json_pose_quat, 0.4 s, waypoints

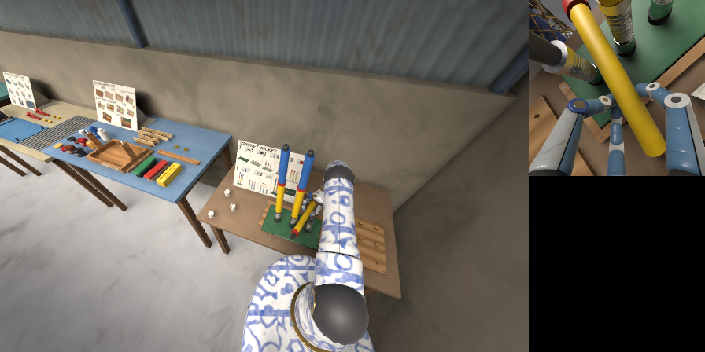R 506 -89 65, -41 37 -83, 89 -1 -45, 18, tips 0 -8 145, 33 18 146, -5 2 144. Base. Camera 19 153 918, 66 2 -75, 2 -100 0
{"arm": {"position": [0.506, -0.089, 0.065], "rotation": [0.288, -0.711, -0.641, 0.031], "gripper": 0.018, "thumb": [0.000, -0.008, 0.145], "index": [0.033, 0.018, 0.146], "middle": [-0.005, 0.002, 0.144]}, "base": [0.000, 0.000, 0.000]}

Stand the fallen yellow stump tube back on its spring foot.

{"arm": {"position": [0.497, -0.090, 0.156], "rotation": [0.435, -0.680, -0.577, -0.123], "gripper": 0.003, "thumb": [0.002, 0.007, 0.137], "index": [0.002, 0.000, 0.131], "middle": [0.017, -0.002, 0.130]}}
